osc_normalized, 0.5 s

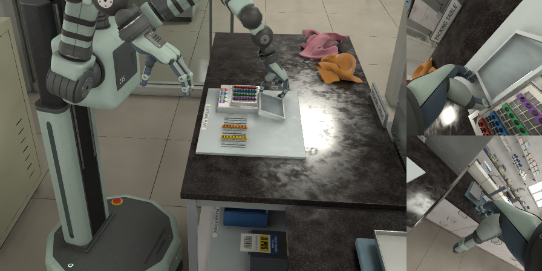R 426 -394 348, 0 0 -100, 100 0 0, 81, tips 13 -10 103, 18 89 104, 3 90 105, -11 90 102. L 537 224 38, -29 -6 -95, -90 -31 30, 55, tips 12 -5 105, 20 -72 106, 5 -71 105, -8 -34 55. Base. Camera 781 -1226 797, -27 80 -54, 95 31 -1

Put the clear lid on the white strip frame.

[0.001, -0.002, -0.001, 0.000, 0.000, 0.000, -1.00, 0.000, 0.000, 0.000, 0.000, 0.000, 0.000, 0.000, 0.000, 0.000, 0.000, 0.000, 0.000, 0.022, -0.089, 0.003, 0.000, 0.000, 0.000, -0.32, 0.000, -0.011, -0.006, 0.000, -0.001, 0.001, -0.002, 0.000, 0.000, 0.000, 0.000, 0.000, 0.000, 0.000, 0.000]
